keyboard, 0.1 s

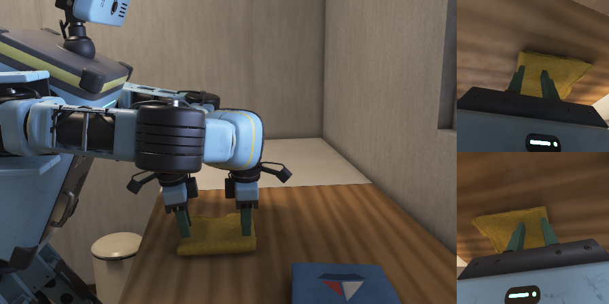R 27 401 939, -1 99 16, 2 16 -99, 33. L -108 399 934, 14 97 18, -5 -17 98, 33. Base. Camera 1262, -1 24 97, 100 3 0

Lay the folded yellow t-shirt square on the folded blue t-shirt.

R> f2 s5 L> f3 s6
